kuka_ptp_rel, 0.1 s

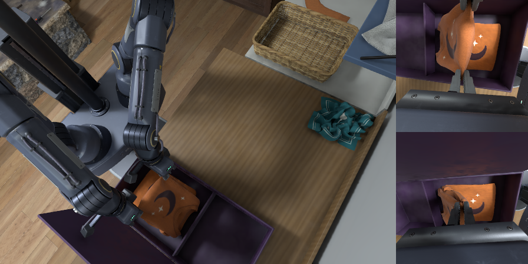R joints -67 30 -77 114 13 48 75, 414 -217 167, 15 0 -99, -99 0 -15, 8. L joints -21 39 28 98 -38 54 -24, 415 -79 167, 15 -17 -97, -99 0 -15, 7. Torso joints 462. Base. Camera 684 -99 944, -31 24 -92, 81 57 -13

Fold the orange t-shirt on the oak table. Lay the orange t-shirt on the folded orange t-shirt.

R: PTP_REL {A1 0.69, A2 0.67, A3 0.39, A4 -2.26, A5 -0.12, A6 2.76, A7 0.37}
R: GRIP(5.7)
L: PTP_REL {A1 0.55, A2 0.19, A3 0.60, A4 -1.89, A5 1.33, A6 1.93, A7 -1.52}
L: GRIP(4.9)
